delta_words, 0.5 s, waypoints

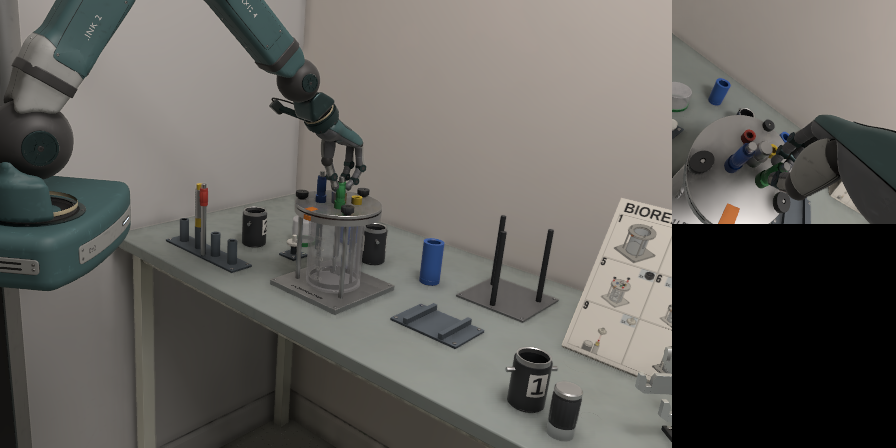R 34 357 1310, 3 100 3, 81 -4 58, 8, tips 15 35 124, 23 57 125, 5 58 125. Base. Camera 596, 2 32 95, 100 -7 0

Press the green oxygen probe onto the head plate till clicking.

R left 1 tipaway 0 open 14t500492501i501509500m500508500 B500500500
